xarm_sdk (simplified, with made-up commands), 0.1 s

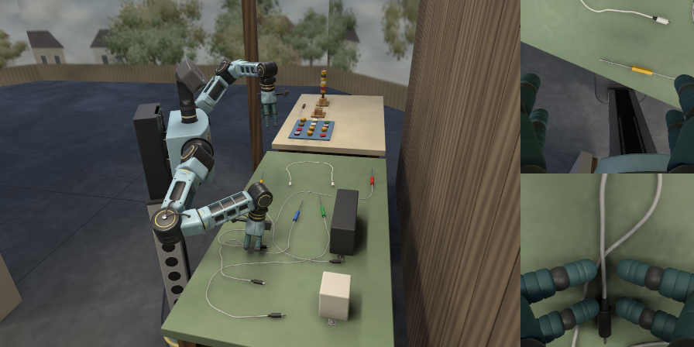R 226 -411 -1, -17 4 -98, 25 97 0, 13, tips 19 -15 109, 19 15 109, -19 15 109, -19 -15 109. L 393 119 276, 0 0 -100, 0 -100 0, 112, tips 19 66 131, 19 -66 131, -19 -66 131, -19 66 131. Base. Camera 130 -1472 853, 12 88 -47, 99 -16 -5
right.set_servo_cartesian([225.8, -411.1, -1.3, 180.0, -10.3, 165.6])
right.set_gripper_position(101)
right.move_thumb(18.6, -14.8, 108.8)
right.move_index(18.6, 14.7, 108.6)
right.move_middle(-18.6, 14.7, 108.6)
right.move_ring(-18.6, -14.7, 108.6)
left.set_servo_cartesian([393.2, 118.7, 276.1, 180.0, 0.1, 0.1])
left.set_gripper_position(850)
left.move_thumb(18.6, 66.1, 131.0)
left.move_index(18.6, -66.1, 131.1)
left.move_middle(-18.6, -66.1, 131.1)
left.move_ring(-18.6, 66.1, 131.0)
base.move(0.0, 0.0, 0.0)

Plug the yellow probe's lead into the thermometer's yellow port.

right.set_servo_cartesian([225.4, -410.7, -9.1, 180.0, -10.2, 165.6])
right.set_gripper_position(100)
right.move_thumb(18.6, -14.7, 108.9)
right.move_index(18.6, 15.0, 108.5)
right.move_middle(-18.6, 15.0, 108.5)
right.move_ring(-18.6, -15.0, 108.5)
left.set_servo_cartesian([393.1, 118.7, 276.1, 180.0, 0.1, 0.1])
